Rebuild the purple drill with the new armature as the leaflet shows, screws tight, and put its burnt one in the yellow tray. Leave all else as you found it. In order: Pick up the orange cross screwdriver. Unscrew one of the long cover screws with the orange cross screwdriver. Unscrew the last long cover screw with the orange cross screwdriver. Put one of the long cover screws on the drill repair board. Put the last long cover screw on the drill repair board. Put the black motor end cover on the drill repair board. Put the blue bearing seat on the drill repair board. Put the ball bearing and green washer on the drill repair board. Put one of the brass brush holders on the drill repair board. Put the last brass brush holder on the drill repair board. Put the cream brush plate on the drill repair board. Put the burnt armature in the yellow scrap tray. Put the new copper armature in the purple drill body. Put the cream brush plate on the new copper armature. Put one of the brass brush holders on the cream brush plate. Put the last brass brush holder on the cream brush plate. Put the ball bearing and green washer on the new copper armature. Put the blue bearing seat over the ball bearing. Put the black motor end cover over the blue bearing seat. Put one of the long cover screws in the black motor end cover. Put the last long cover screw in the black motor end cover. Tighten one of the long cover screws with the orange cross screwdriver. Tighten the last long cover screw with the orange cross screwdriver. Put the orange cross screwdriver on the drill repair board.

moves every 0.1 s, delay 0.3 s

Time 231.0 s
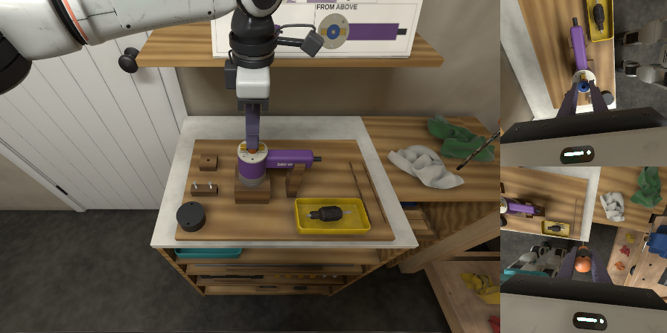C551 R598547316500600500600500501032e633512259 L505589337500600500500500400028e439523303 E500552

L500505500
L500504500
hold
L500503501500499500500
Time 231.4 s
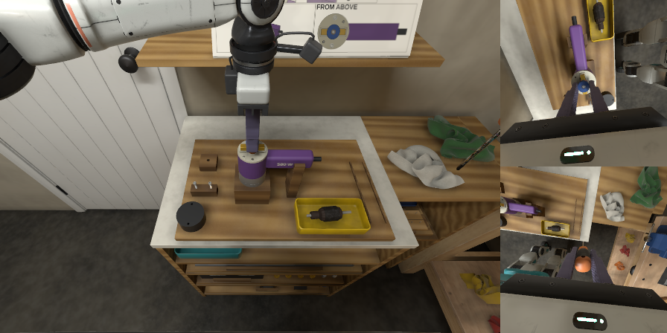C551 R598547316500600500600500501032e633512259 L505591337500600500500500400028e438524303 E500552

hold
L499503500500500500500
hold
L500503500
